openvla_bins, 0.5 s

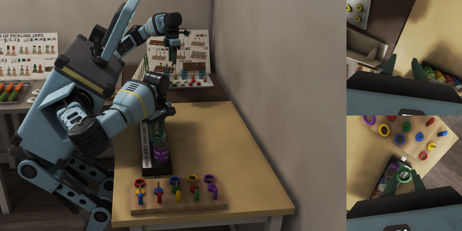R -60 74 1313, -1 89 46, -62 35 -70, 38. L -4 -286 1865, -1 89 45, 33 43 -84, 42. Base. Camera 861, 1 -89 -46

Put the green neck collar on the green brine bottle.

124 54 186 128 128 128 65 128 128 128 128 128 128 97 128 128 128
